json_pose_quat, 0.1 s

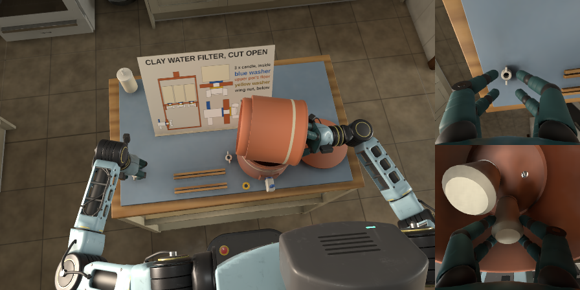R 392 -63 1089, -5 99 13, -38 10 -92, 35, tips 19 -25 131, 19 26 131, -19 24 131, -19 -24 130. L 411 405 888, 2 0 -100, -16 -99 0, 28, tips 18 22 131, 19 -22 131, -19 -22 131, -19 22 131. Base. Camera 116 150 1941, 32 -3 -95, -11 -99 0
{"right": {"position": [0.392, -0.063, 1.089], "rotation": [0.733, -0.652, 0.109, 0.162], "gripper": 0.035, "thumb": [0.019, -0.025, 0.131], "index": [0.019, 0.026, 0.131], "middle": [-0.019, 0.024, 0.131], "ring": [-0.019, -0.024, 0.130]}, "left": {"position": [0.411, 0.405, 0.888], "rotation": [0.001, -0.997, 0.082, -0.010], "gripper": 0.028, "thumb": [0.018, 0.022, 0.131], "index": [0.019, -0.022, 0.131], "middle": [-0.019, -0.022, 0.131], "ring": [-0.019, 0.022, 0.131]}, "base": [0.000, 0.000, 0.000]}

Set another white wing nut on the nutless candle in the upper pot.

{"right": {"position": [0.391, -0.062, 1.089], "rotation": [0.733, -0.651, 0.109, 0.162], "gripper": 0.019, "thumb": [0.018, -0.007, 0.125], "index": [0.021, -0.004, 0.118], "middle": [-0.017, -0.005, 0.119], "ring": [-0.017, 0.004, 0.118]}, "left": {"position": [0.411, 0.406, 0.887], "rotation": [0.001, -0.997, 0.078, -0.002], "thumb": [0.018, 0.021, 0.131], "ring": [-0.019, 0.021, 0.131]}}
